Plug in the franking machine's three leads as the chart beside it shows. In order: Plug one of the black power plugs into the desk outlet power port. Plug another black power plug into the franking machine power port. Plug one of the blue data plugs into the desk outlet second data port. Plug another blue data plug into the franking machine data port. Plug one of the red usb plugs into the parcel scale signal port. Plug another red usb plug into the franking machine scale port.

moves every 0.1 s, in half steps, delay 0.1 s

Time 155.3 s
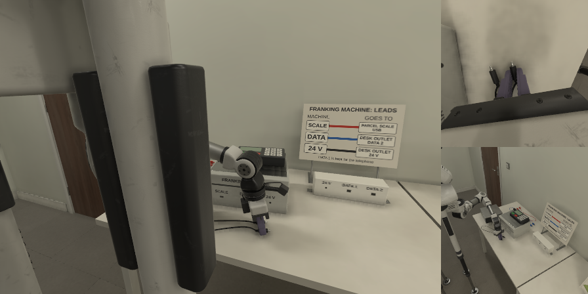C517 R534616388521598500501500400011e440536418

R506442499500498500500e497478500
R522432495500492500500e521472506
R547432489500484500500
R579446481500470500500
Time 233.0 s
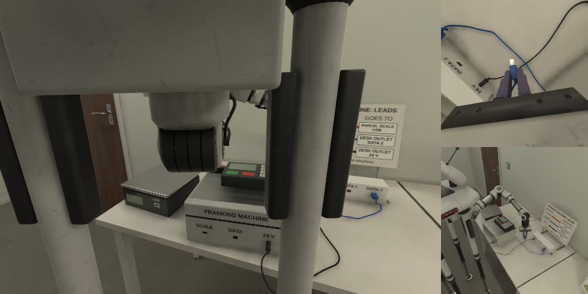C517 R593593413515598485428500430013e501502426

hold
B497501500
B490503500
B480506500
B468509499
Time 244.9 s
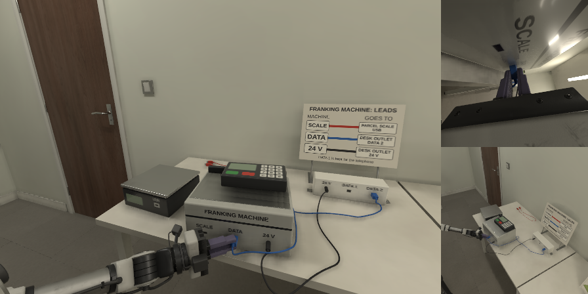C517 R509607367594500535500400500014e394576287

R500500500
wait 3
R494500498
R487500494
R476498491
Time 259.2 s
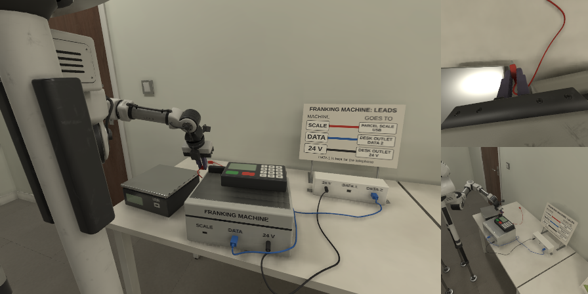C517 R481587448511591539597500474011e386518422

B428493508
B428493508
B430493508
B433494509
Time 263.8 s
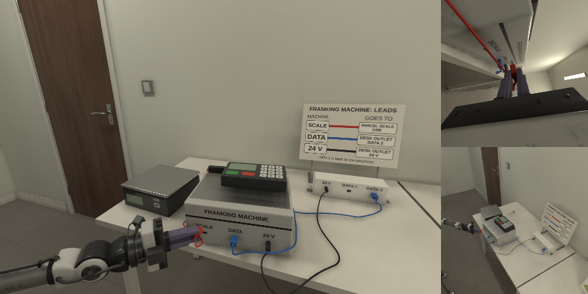C517 R487597361594500533500400500011e349585306

R502554507
R503548505
R502536504
R500524503
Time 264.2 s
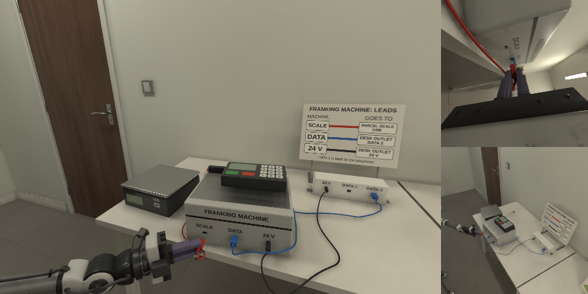C517 R487607363594500533500400500011e351586309

hold
hold
hold
R502500501
hold
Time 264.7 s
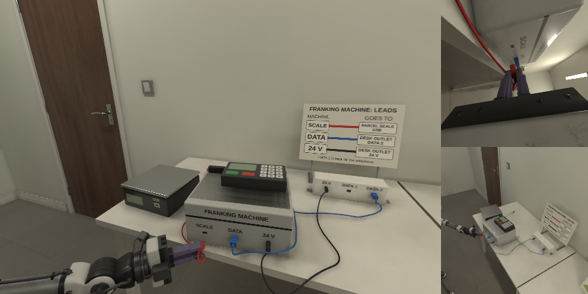C517 R487609363594500533500400500011e352586309

hold
hold
R499498504
R500496510
R498496519
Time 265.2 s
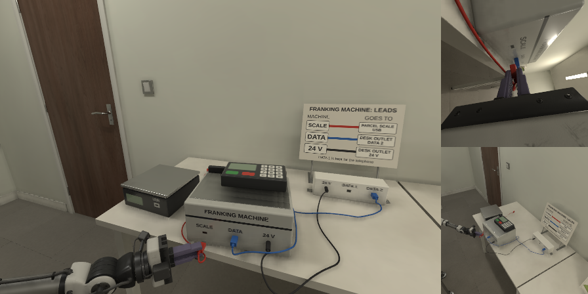C517 R487609363594500533500400500011e352586310

R497494523
R499494524500500503500
R501496521
R502498520
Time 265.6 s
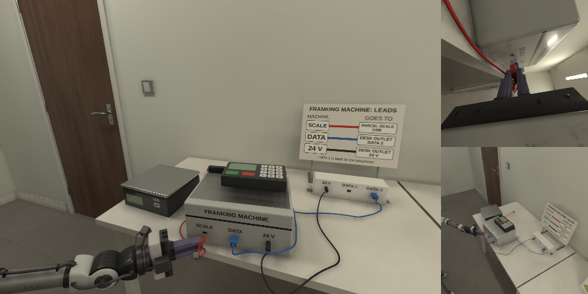C517 R487608368594500533501400500011e352584313

R502498517
R503500512
R501502511500500500500
hold
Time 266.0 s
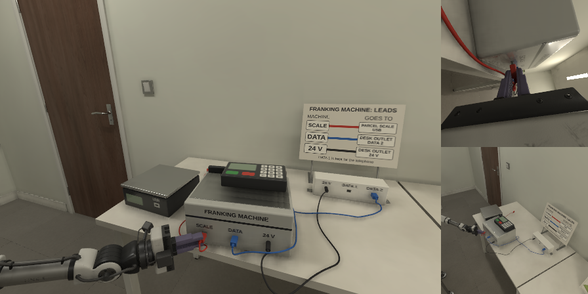C517 R487607371594501533501400500011e353582316

hold
R502502507
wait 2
R503502510500496500500
R504500514500494500500
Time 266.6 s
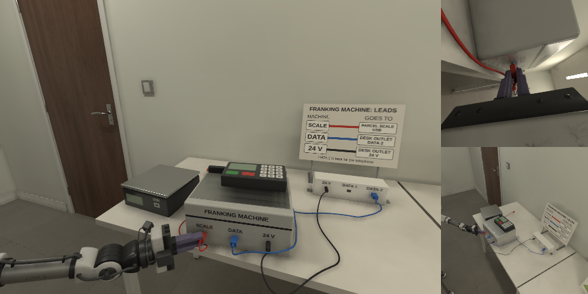C517 R487607371595500532501400499011e353582317

R505500517499492502500
R505500519497490500500
R503500515501496498500
R501500511506502499500
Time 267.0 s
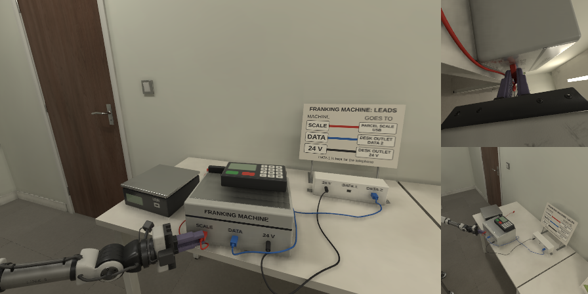C517 R488607372593501536501400500011e354586314

R501500511502506501500
R501500511496506502500
R501500511497502500500
R504500511501494498500
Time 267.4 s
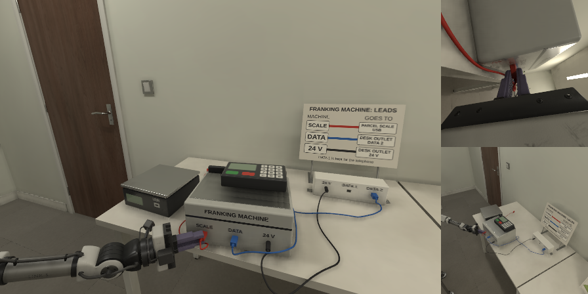C517 R488607372595501532501400500011e353581319

hold
hold
hold
R503500510
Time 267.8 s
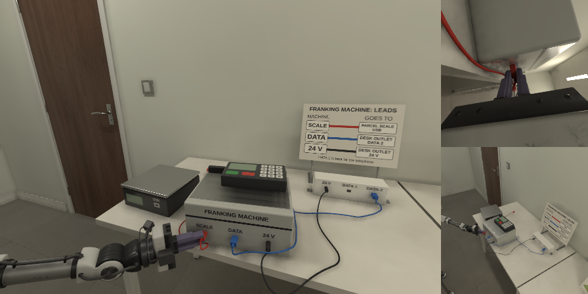C517 R488607372594500534501400500011e354583317

R501500506
R500500503
R500500500500500500500
hold
hold
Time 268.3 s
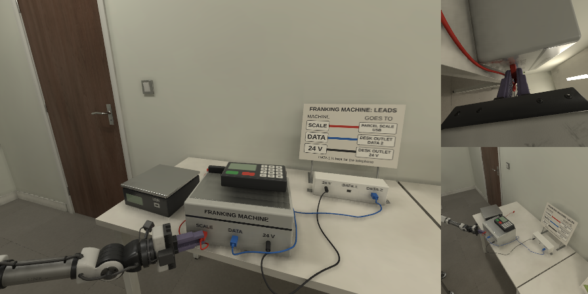C517 R488607372594500534501400499011e354583317

hold
R500500500500500500519
hold
hold
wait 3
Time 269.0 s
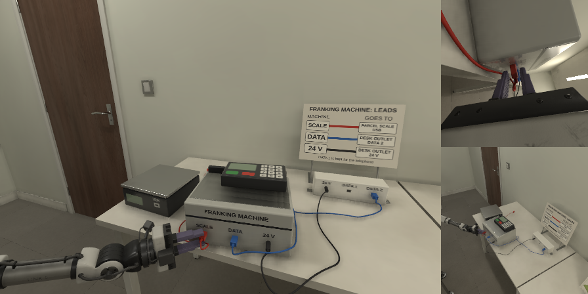C517 R488607372594500534501400500030e353583317

R500500500500500503506
R498500499503500510500
R498500496505500522504
R499502494510502539500
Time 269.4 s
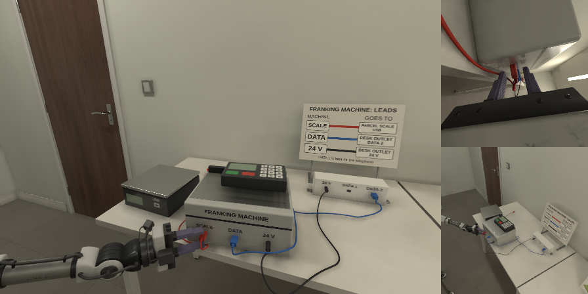C517 R488607372594503534503400499036e353583316

R501504496513504554504
R500504497516504564500
R497502498516504566500e512474546
R497502498515506565500
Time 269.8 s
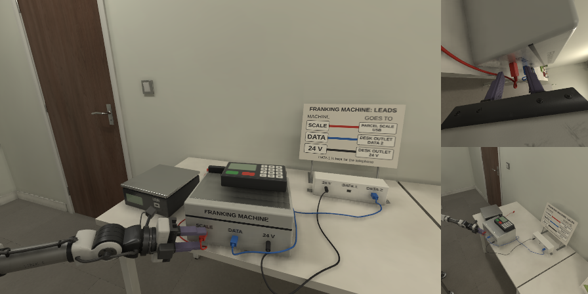C517 R488608371589532533537408490044e353581317

R496502499512508566500
R497504498506510566500
R497502498504510567503e563392614
R497500498498512567500
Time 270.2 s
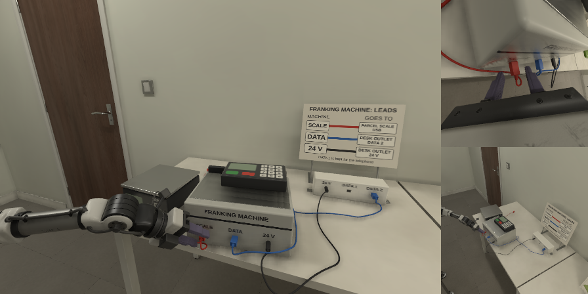C517 R487608371567567533574436480044e359568335

R494498498495512568500
R496496499492510565500
R498494499490506561500e615416560
R500494500490504551500
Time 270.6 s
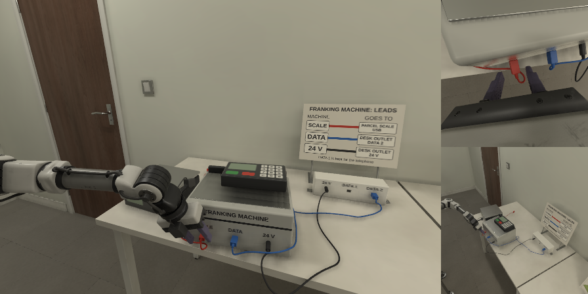C517 R486607370532591527593475474047e378546355

R502494501494502536500
R499498502498500519500
hold
R499502502499500502500
